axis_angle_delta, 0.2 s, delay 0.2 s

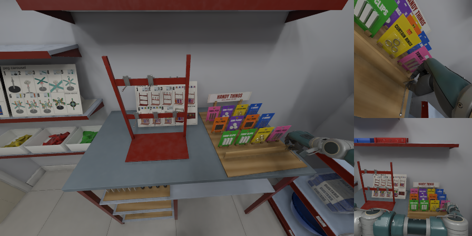R 437 -666 64, 21 -28 -94, 97 -3 22, 3, tips 15 33 124, 16 58 126, 7 43 71, -10 40 63, -21 40 56. Base. Camera 137 -21 571, 77 -12 -62, -16 -99 0

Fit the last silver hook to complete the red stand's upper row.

position: 0.0 0.1 3.2; rotation: 0.31 -0.89 -0.35 0.1; gripper: 0.0; thumb: 0.1 1.0 -0.3; index: 0.2 -1.1 -0.4; middle: 0.0 0.0 -0.4; ring: 0.0 0.0 -0.4; little: 0.0 0.0 -0.3
base: 0.0 0.0 0.0
